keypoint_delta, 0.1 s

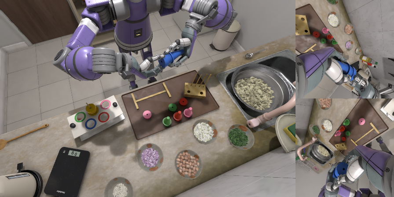R 43 458 376, 87 -1 49, 3 100 -4, 41, tips 17 17 124, 23 73 125, 5 73 125, -10 42 56. L 72 456 394, -86 6 -50, -28 -88 38, 32, tips 16 -24 124, 25 -70 125, 8 -71 125, -10 -43 56. Base. Camera 855, -2 90 44, 100 2 0

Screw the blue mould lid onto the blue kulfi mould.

R501499502504518494496488505t503543484i498477493m500478491r500500501 L498499502503519497502482496t504461484i496520493m498523490r500500500 B500500500
